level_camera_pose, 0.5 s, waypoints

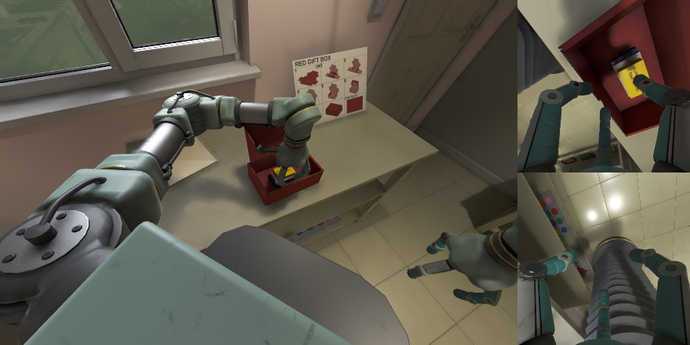R 397 467 82, 0 100 0, -42 0 -91, 85, tips 0 -51 147, 44 25 146, -43 25 146. L 95 489 370, 0 100 0, -43 0 90, 59, tips 0 56 147, 26 -11 146, -25 -12 146. Base. Head 27 52. Camera 595, 0 79 62, 100 0 0
R599617271500600500458500409085t500500500i500500500m500500500 L524622343500600500457500590059t500500500i500500500m500500500 B500500500 E500500

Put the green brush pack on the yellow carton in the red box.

L488621325500600501462499592058t500501500
